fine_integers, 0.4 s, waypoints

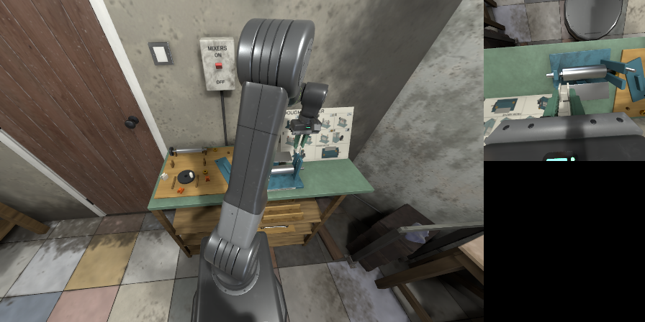R 449 -313 232, 0 1 -100, -2 100 1, 20. Base. Head -5 44. Camera -87 -9 684, 71 -7 -70, -9 -100 0
44888,-31314,23163,-244,31374,106,1955,0,0,0,-922,7755

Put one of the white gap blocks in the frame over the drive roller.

44842,-33433,23213,-243,31377,37,0,-2,-2,-2,-919,7755
